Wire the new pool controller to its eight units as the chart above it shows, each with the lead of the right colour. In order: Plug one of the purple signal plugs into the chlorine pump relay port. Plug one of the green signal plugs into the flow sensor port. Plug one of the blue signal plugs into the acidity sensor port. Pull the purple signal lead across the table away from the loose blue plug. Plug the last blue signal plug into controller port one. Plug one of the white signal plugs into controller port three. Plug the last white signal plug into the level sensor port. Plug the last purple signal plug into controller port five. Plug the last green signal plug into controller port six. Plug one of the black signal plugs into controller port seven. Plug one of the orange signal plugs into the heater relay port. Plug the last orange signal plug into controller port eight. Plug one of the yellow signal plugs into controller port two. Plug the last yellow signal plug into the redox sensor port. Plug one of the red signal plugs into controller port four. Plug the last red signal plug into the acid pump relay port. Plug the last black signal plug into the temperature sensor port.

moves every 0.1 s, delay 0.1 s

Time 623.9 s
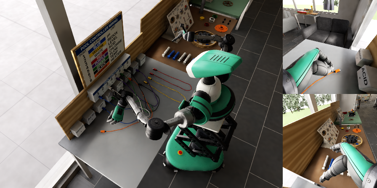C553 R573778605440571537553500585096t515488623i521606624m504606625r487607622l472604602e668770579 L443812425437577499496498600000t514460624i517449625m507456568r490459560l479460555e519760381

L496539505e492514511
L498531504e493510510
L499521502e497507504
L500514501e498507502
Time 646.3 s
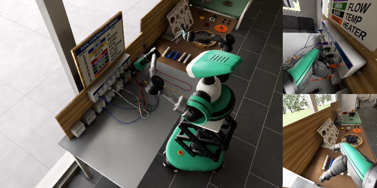C553 R573777605440571537553500585096t515488623i521606624m504606625r487607622l472604602e668770579 L481791533440570539553498585004t515467625i516440626m506456574r490460566l479461559e521752452

Lt501488496i502516495m500500497r500500497l500500498
Lt502484495i504520493
Li503519493m500500497r500500497l501500497
Li503518493m500500497r500500497
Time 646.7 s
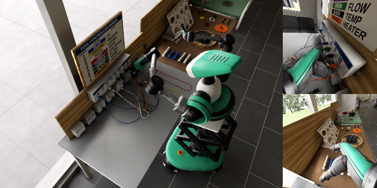C553 R573777605440571537553500585096t515488623i521606624m504606625r487607622l472604602e668770579 L481791533440570539553498585002t515466625i517442626m506456572r490460563l479461557e521752452

Lt501484494m500500497r500500497l501499498
Lm500500497r500500497l500500498
hold
L500499501m500500497r500500497l500500498
L499499502500499500500
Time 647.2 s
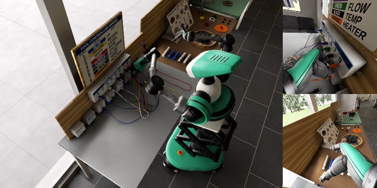C553 R573778605440571537553500585096t515488623i521606624m504606625r487607622l472604602e668770579 L481791533440570539553498585002t515466624i516442626m506456568r490460560l479461554e521752452

L498499503
L497499504500498500500m500500497r500499498l500499498
L497500504
hold
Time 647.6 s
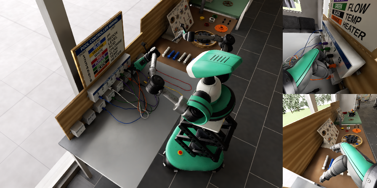C553 R574777605440571537553500585096t515488623i521606624m504606625r487607622l472604602e668770579 L480790533439570537551498586002t514466624i516442626m506456566r491460558l479460553e522753454

Lt503485495m500499498r499499499l500499499
hold
hold
L496500504500500501500t504475490i505527487m500500501r500499500l500500501
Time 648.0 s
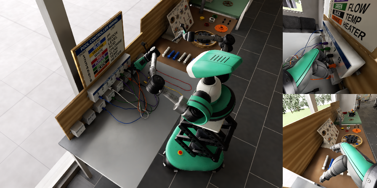C553 R574777605440571537553500585096t515488623i521606624m504606625r487607622l472604602e668770579 L480790534439570537551498586002t514465624i516442626m506455563r490459556l478459551e522753454

L495501505500499501500t506464482i508537478
L495501506500498500500i508538478r500499500
L494501507501498500500
L494501508501498500500m500500499l500499499
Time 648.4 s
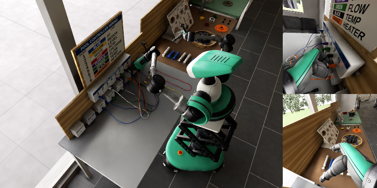C553 R574777605440570537553500585096t515488623i521606624m504606625r487607622l472604602e668770579 L480790534438570535549499587001t514464624i516442626m506455563r490458556l478459552e523753456

L493502508t506465482
hold
L493503506
hold
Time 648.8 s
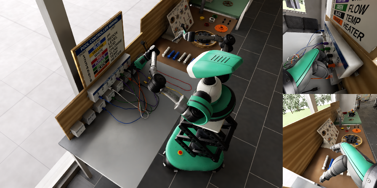C553 R574777605440570537553500585096t515488623i521606624m504606625r487607622l472604602e668770579 L480790535437570534546499589000t512463623i515440626m506455563r490457556l478458551e524754458

hold
hold
hold
hold
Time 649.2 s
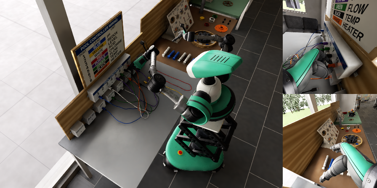C553 R574777605440571537553500585096t515488623i521606624m504606625r487607622l472604602e668770579 L479790535437570534546498589000t512462623i515440626m506455563r490457556l478458551e524754458

L498503502
L499502500500503500500
L499501499500505500500
L499500498500507500500
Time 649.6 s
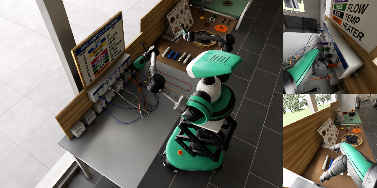C553 R573777605440571537553500585096t515488623i521606624m504606625r487607622l472604602e668770579 L479790535438570536549499587000t513462623i516440626m506455563r490457556l478458551e523753457

L500500498
L501500499
hold
hold
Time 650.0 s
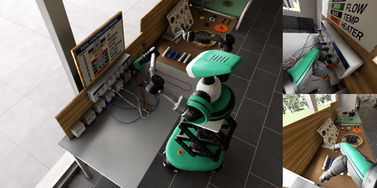C553 R573778605440571537553500585096t515488623i521606624m504606625r487607622l472604602e668770579 L479790534439570539553499585000t514462623i516440626m506455563r490457556l478458551e521752454

Lt502482493i503522491
L500500500t499500500i500501500
Lt500501500i500499500
Lt500501500i500498500
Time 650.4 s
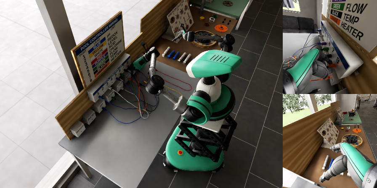C553 R573777605440571537553500585096t515488623i521606624m504606625r487607622l472604602e668770579 L479790534440570539553499585002t513464624i515439627m506455563r490457556l478458551e521752454

Lt500501499i500498499
Lt500502500i500498500
Lt501508500i500494499m500501504r500501502l501502502
Lt502508501i500496500r500502506l500501502
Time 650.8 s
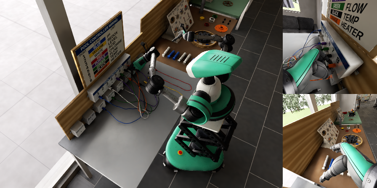C553 R573778605440571537553500585096t515488623i521606624m504606625r487607622l472604602e668770579 L479790534440570539553499585006t513466623i515436626m506455563r490457556l478458551e521753454

Lt502505501i500498499m500501508l500501504
Lm500500505r500501503l500501503
Lm500500504r500500502l501502505
L503497498m500500502r500500502l501501504
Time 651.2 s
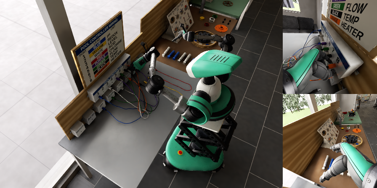C553 R573778605440571537553500585096t515488623i521606624m504606625r487607622l472604602e668770579 L479790534440570539553499585013t515473624i515433625m506456570r490459562l478460555e521752454

L507492495m500500502l501501504
L513487491m500500502r500500502
L522483485m500500502r500500502e500485488
L532484480m500500502r500500502e505474485
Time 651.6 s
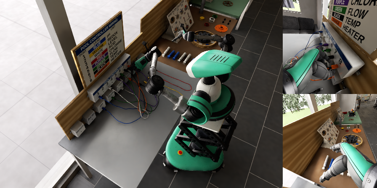C553 R573778605440571537553500585096t515488623i521606624m504606625r487607622l472604602e668770579 L482787532440570539553498585013t515472624i515433625m506456572r490460564l479461559e521751452

L540489477499501499500e510467484
L546496477498502498500e516463486
L549504481497504497500e518469493
L550510487496505496500e516477497
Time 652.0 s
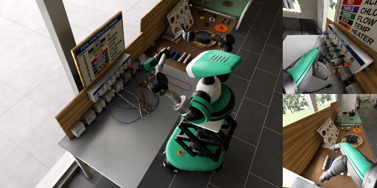C553 R573777605440571537553500585096t515488623i521606624m504606625r487607622l472604602e668770579 L501783523442570540556499583013t515472624i515433625m507456574r490460566l479461560e525738445

L550513490496506495500e516482501
L549515491496507495500e513488504
L547522491496507495500
L540530493497506496500
